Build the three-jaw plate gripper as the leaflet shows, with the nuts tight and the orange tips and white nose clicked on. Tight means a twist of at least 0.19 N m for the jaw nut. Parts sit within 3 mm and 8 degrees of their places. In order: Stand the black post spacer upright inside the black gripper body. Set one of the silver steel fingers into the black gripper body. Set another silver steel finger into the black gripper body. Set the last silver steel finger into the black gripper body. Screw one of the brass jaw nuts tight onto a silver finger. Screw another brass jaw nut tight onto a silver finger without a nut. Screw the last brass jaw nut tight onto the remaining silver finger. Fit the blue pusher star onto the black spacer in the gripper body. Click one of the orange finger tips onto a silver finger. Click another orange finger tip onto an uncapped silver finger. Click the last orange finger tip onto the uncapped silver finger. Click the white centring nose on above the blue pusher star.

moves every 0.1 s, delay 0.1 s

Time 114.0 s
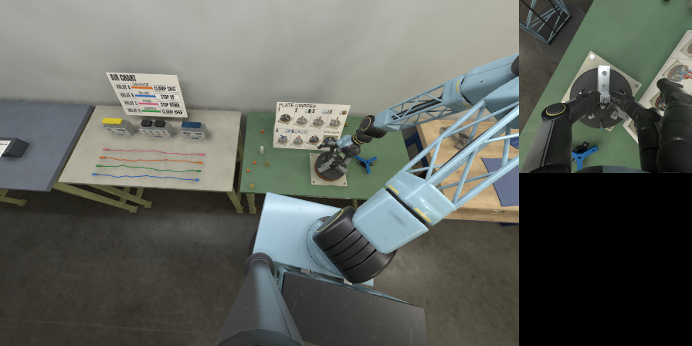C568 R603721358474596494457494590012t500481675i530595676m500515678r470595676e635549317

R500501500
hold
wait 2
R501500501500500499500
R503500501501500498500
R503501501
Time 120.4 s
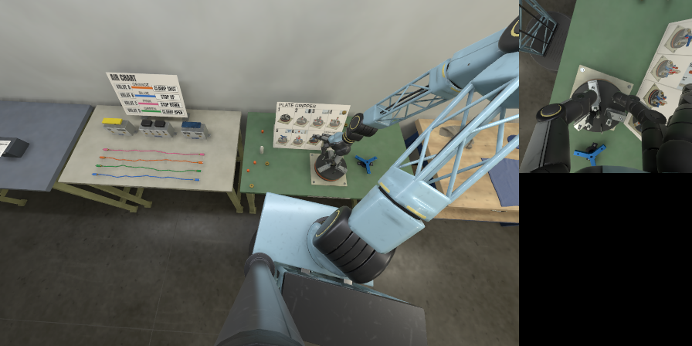C568 R591714360478598500477495597028t500473676i530625657m500524678r470625657e620539322

Rt500448503m500549502
Rt500448497m500548497
Rm500536494
R500500500
Rt500488496
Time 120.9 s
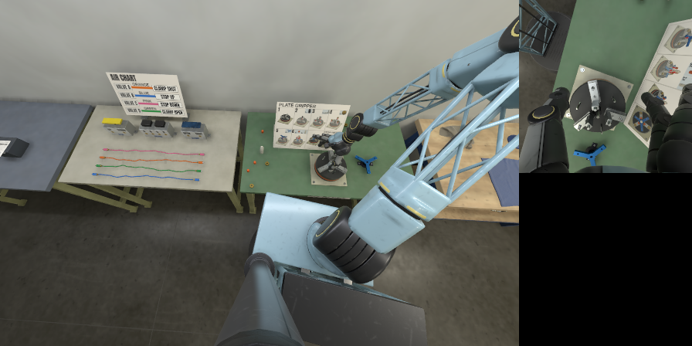C568 R591714360478598500477495597141t500418680i530625657m500582681r470625657e620539322

hold
R498501500500501500500t500499498m500498499
R490502501500505499500t500506500m500494500
R481505502500510498500t500509500m500492500
R471510504499515498500t500510499m500491500
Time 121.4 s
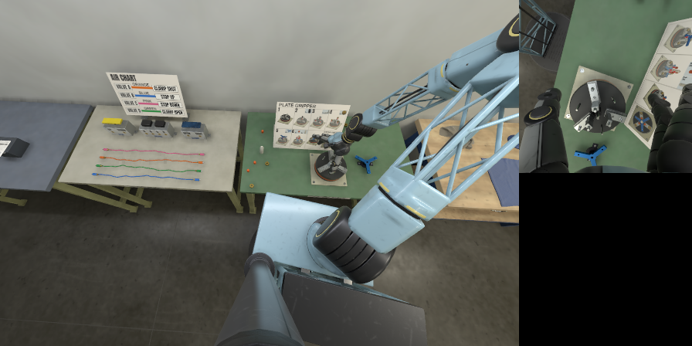C568 R590715360479598501479495598153t500410677i530625657m500587678r470625657e618539324

R466515504499518497500t500510499m500490499
R465517504499519497500t500509499m500489499
R464516504500519497500t500507500m500489500
R464516504500519497500t500506500m500490500
R463517504499519497500t500506500m500489500
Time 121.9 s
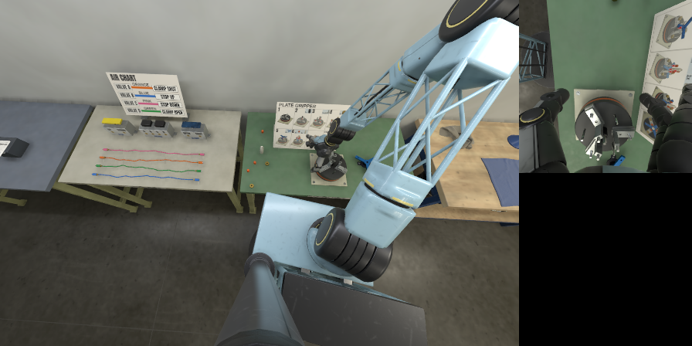C568 R574722363484599505510497599123t500424676i530625657m500571678r470625657e599541338

R462519505498520497500t500507500m500489500
R461519506498521497500t500508499m500489500
R461519505499521497500t500508499m500489500
R461518505499520497500t500509500m500488500
R461518505498520497500t500509500m500488494
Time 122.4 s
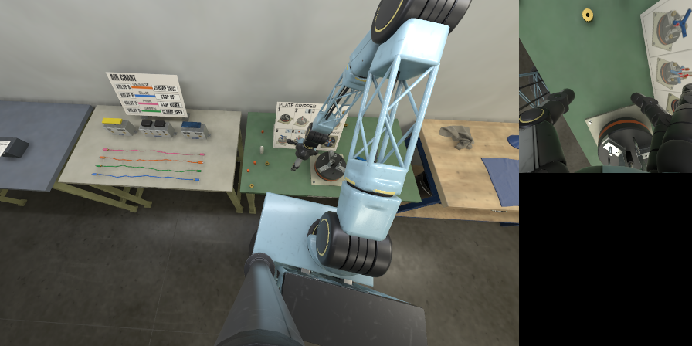C568 R554732366491599507546498589097t500434676i530625657m500554678r470625657e573549352

R461518505498520498500t500509500m500488489
R461519505498520498500t500509500m500489485
R462519505497521498500t500509500m500490488
R461518505497521498500t500509497m500495493
R460518505497520498500t500511492m500497497
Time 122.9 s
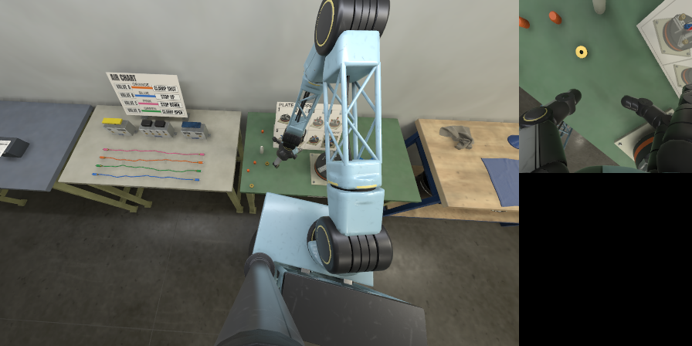C568 R534741369497600505575499566066t500446676i530625657m500535663r470625657e545558359

R462519504498519499500t500511487m500497499
R466521505498518499500t500511485
R474522504498515499500t500510489
R481521503499510499500t500507498i500499501m500496499
R490516501500505500500t500495505i500499500m500499500
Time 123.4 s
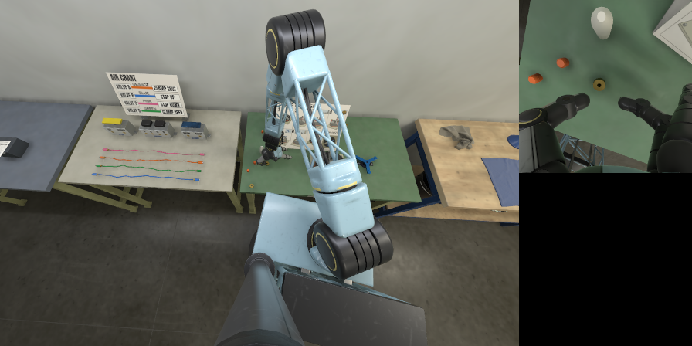C568 R517752371500600500593500537044t500464660i530625657m500530660r470625657e519568358

R497512500500502500500t500497501i500499500
R500507500t500501497i500501499
Rt500504496
Rt500504498
hold
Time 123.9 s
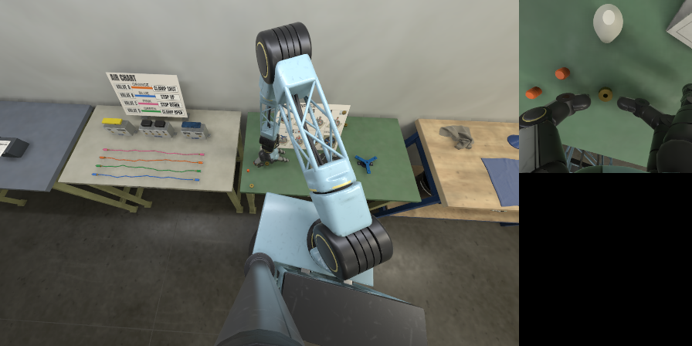C568 R514758372500600500595500532041t500465659i530625656m500529660r470625657e515574359

Rt500502499
R500500500
Rt500501500
Rt500501500
hold
R500500501
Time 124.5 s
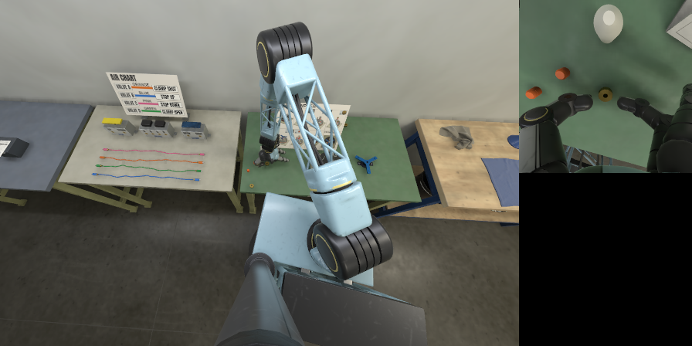C568 R514757372500600500595500532038t500468658i530625656m500529660r470625657e515574360

R499501503
R499502505
R499503505
R500504502
R501505500
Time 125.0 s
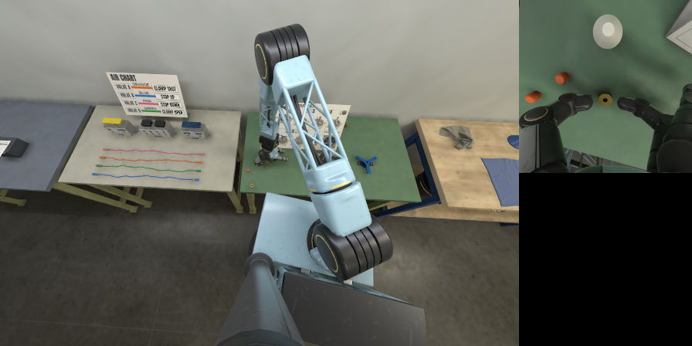C568 R513758374500600500595500532038t500468658i530625656m500529660r470625657e514575359

R501506500501500501500
R500506500
R500506499
R501505499
R501504498
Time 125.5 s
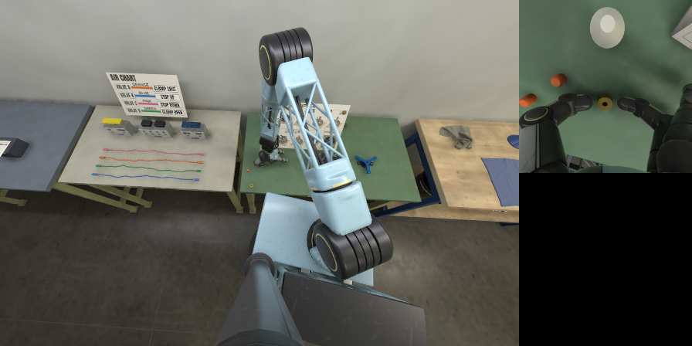C568 R513762373500600500595500532038t500468658i530625656m500529660r470625657e517578362

R501503498
R501503498
R500503498
R501503498
R500500500
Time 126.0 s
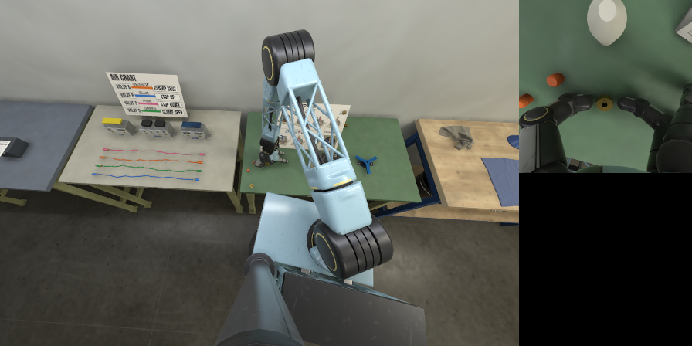C568 R514763373500600501595500532038t500468658i530625656m500529659r470625657e519579363

Rm500501501
hold
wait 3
Rt500502500m500499500
Rt500505500m500495500
hold
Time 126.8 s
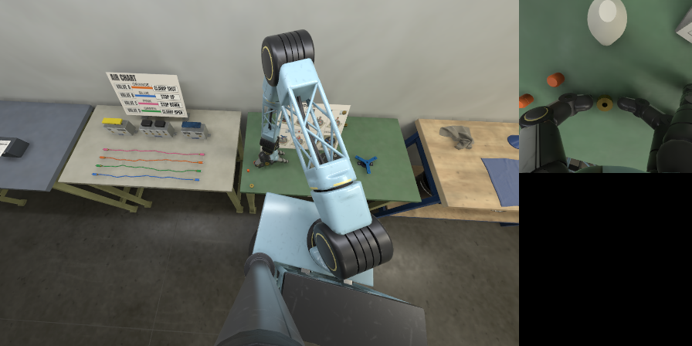C568 R514763373500600500595500532038t500469658i530625656m500529660r470625657e518579363

Rt500504500m500496500
Rt500503500m500496500
Rm500496500
Rt500503500m500496500
Rt500503500m500496500
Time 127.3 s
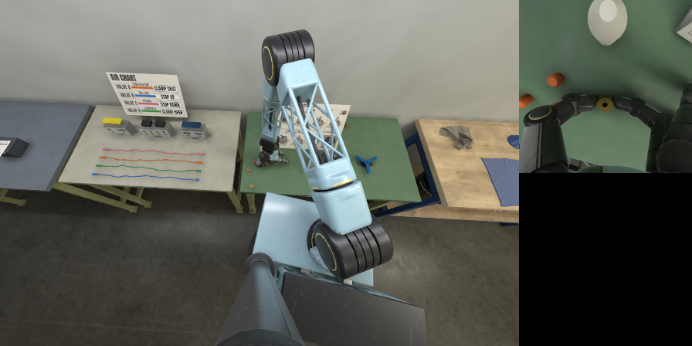C568 R514763373499600500595500532026t500474658i530625656m500522660r470625657e519579363

Rt500499500m500499500
Rt500501499i500497502m500497499r500499501
Rt500503498i500493506m500493497r500495504
Rt500505497i500493506m500491495r500492507
Ri500492506m500492496r500493506
Rt500506498i500492506m500491497r500492506
Ri500492506r500491507
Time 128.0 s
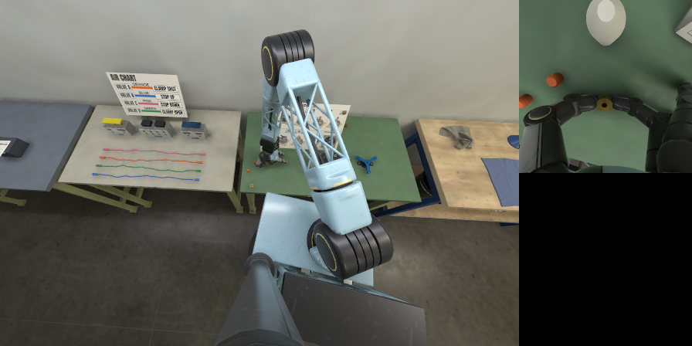C568 R514763373500600501595500532021t500475657i530619661m500519659r470620661e518579363

Ri500492506r500492506
Rt500506498i500492505m500491496r500492506
R499501499499500501500
Ri500492505r500492506
Ri500492505r500492506
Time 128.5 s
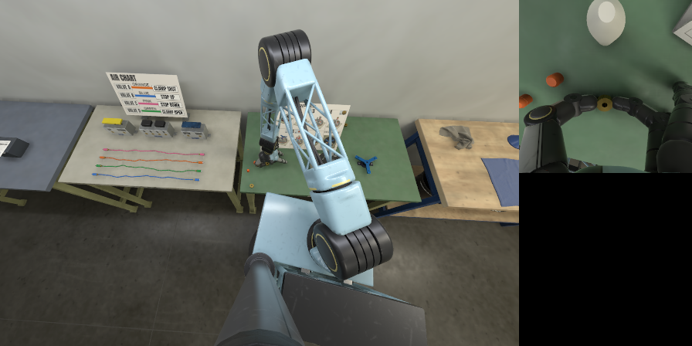C568 R514763373501600501595499532021t500476657i530614665m500520660r470616664e516579362

hold
R499499499
R498490499i500492505
R501478500i500492505
R514467501i500492505
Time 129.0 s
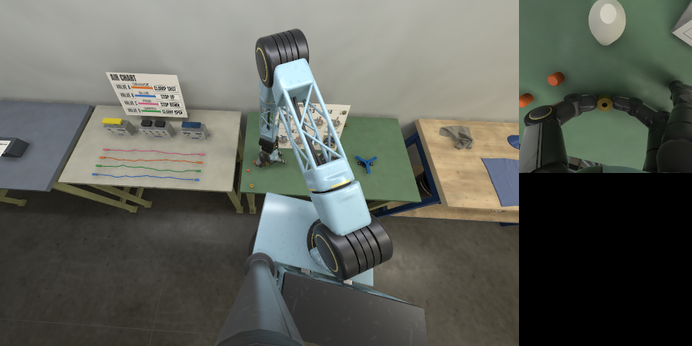C568 R514761373501600501595499532021t500476657i530608669m500520660r470611669e515577360

R528462502i500493504
R540465503i500492504
R546470504i500493504m500490495
R550475505499501500500
R552477505
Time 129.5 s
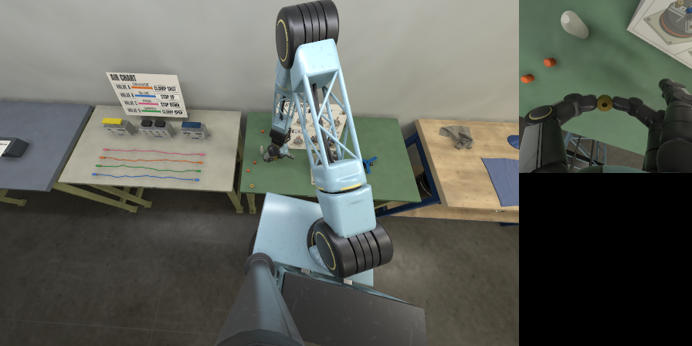C568 R528744374500600501595500532021t500476657i530597675m500520660r470608670e528561358

R553480504499501500500
R553481504500501500500t500505498m500491495
R554483505500501500500t500504499m500492496
R554485505
R555488504499501500500
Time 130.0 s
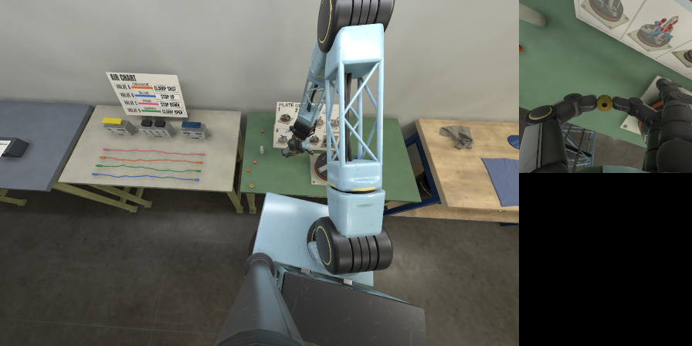C568 R555734376499600500595501531021t500475658i530595677m500519660r470608670e549551355

R555489505t500505498
R556491505500501500500m500491496
R556493505500501500500
R556496505t500506497m500491495
R554498504499501500500
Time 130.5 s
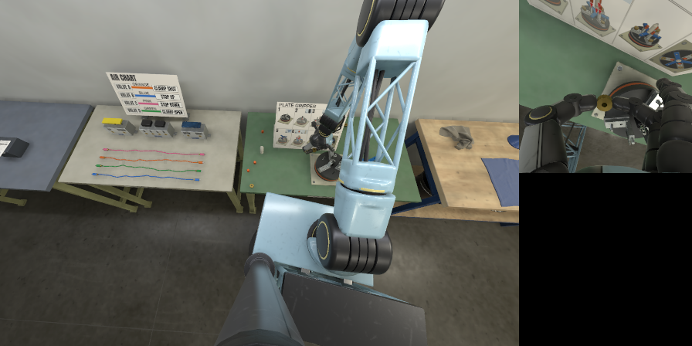C568 R584728378499600500596501529021t500475658i530595677m500519660r470608670e568548353

R551501504
R545504504500501500500
R536507503t500504499m500494497
R526509502t500503499m500495498
R513510501t500502499i500503498m500496498r500501499
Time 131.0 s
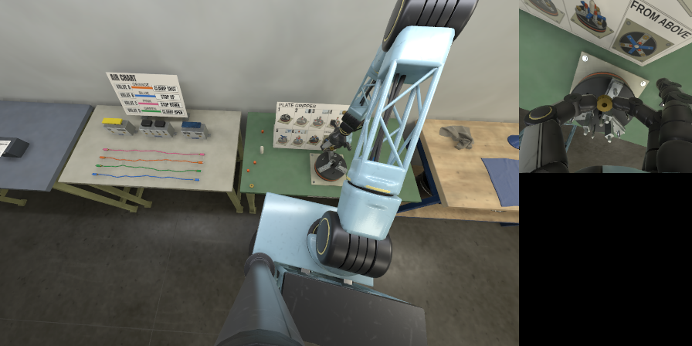C568 R608730379498600499596502528021t500475658i530595677m500519659r470608670e584552352

R504509500i500505497r500502498
R500505500i500505497m500495498r500503498
Rt500503499
hold
hold
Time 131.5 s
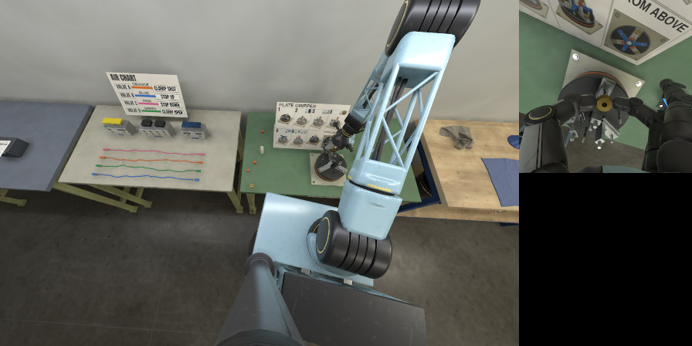C568 R612733380499600499596502528022t500475658i530599674m500520660r470607671e587555353

hold
hold
R500501502501500499500
R500501503
R499503502
R500505501
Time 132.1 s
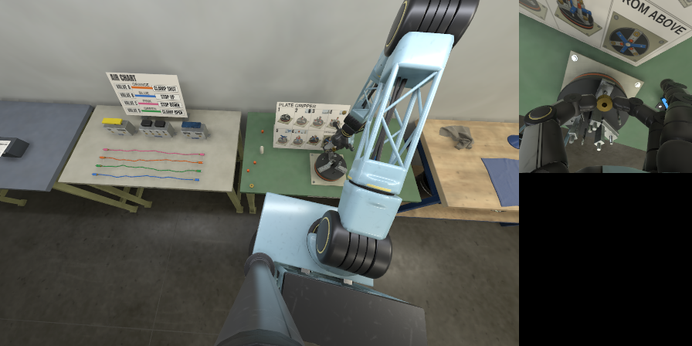C568 R612733381500600500596500528022t500475658i530600674m500520660r470611668e587555353

R500505500
R500503500
R500502500
R500503500
R500504500
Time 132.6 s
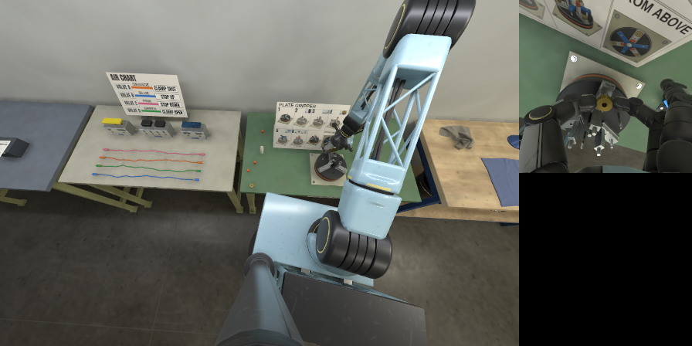C568 R612736381500600500596500528022t500475658i530600674m500520660r470611668e588557354

R500505500
R500505500
R500506499
R500506499
R500506500
